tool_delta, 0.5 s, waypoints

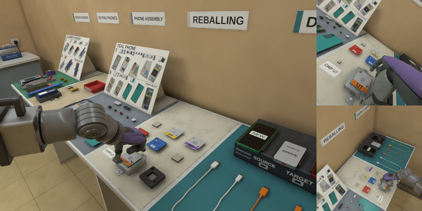R -126 439 505, -9 99 8, 68 0 73, 39, tips 15 8 117, 15 88 118, 6 36 86, -9 31 78, -18 32 70. Base. Camera 491, -4 47 88, 100 8 0

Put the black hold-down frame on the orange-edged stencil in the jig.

R412501502499486508499t500500500i500500500m500500500r500500500l500500501 B500500500
